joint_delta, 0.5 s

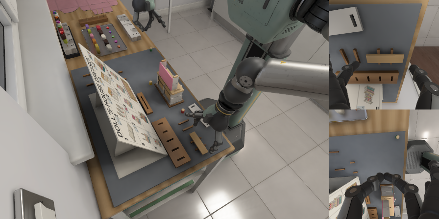R joints 131 47 -128 120 -71 21 -23, 460 -260 1004, -1 1 -100, -100 -1 1, 0, tips 0 -9 144, 23 90 139, 0 6 146, -23 91 138. L joints 104 59 -120 127 -65 -18 59, 462 279 869, 24 0 -97, 8 100 2, 103, tips 0 62 146, 23 -101 130, 0 -59 148, -23 -101 131. Torso joints 717. Base. Camera 761 483 1471, -30 -50 -81, -89 46 5

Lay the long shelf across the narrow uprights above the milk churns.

Rt500503499i500499500m500497498r500500500 L480501500501511472550504t500501499i500499499m500497499r500498498 B500500500
